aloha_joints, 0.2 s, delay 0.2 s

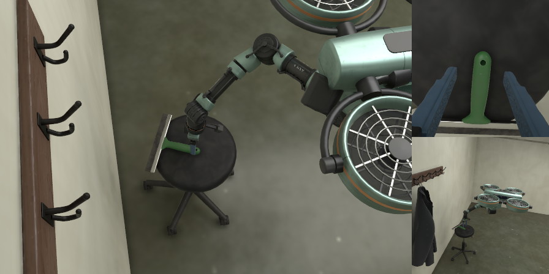R joints 64 85 -118 91 86 -63 54, 453 -142 630, -3 2 -100, 42 91 1, 61. Torso joints 436. Camera 627 486 2102, -13 -40 -91, -98 20 6
[1.111, 1.482, -2.056, 1.591, 1.492, -1.102, 0.950, 0.76, 0.436]

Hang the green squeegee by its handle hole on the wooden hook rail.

[0.874, 1.341, -1.980, 1.037, 1.741, -1.323, 0.586, 0.72, 0.435]
